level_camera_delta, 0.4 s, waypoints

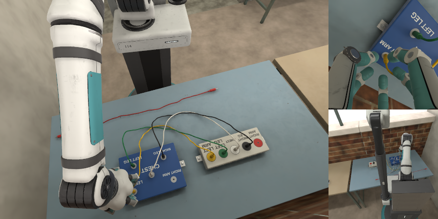R -161 577 12, 0 100 0, 100 0 0, 35, tips 0 -26 147, 24 -8 147, 15 21 146, -15 21 146, -25 -8 146. Base. Camera 1522, -5 89 46, 100 5 0

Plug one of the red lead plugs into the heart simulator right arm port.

R377480580464488513501t500500500i500500500m500500500r500500500l500500500 B500500500
